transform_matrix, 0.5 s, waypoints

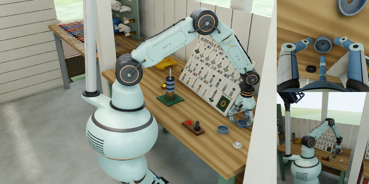R 388 -364 29, 0 0 -100, 43 90 0, 67, tips 0 -41 147, 36 21 146, -37 21 147. Base. Camera -788 -853 880, 60 63 -49, 70 -71 -6
matrix: -0.901 0.435 0.001 0.388 0.435 0.901 0.004 -0.364 0.001 0.004 -1.000 0.029; gripper: 0.067; thumb: 0.000 -0.041 0.147; index: 0.036 0.021 0.146; middle: -0.037 0.021 0.147
base: 0.000 0.000 0.000

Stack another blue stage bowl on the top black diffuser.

matrix: -0.901 0.434 0.003 0.388 0.434 0.901 0.001 -0.364 -0.002 0.002 -1.000 0.019; gripper: 0.050; thumb: 0.000 -0.031 0.147; index: 0.029 0.016 0.146; middle: -0.028 0.016 0.147
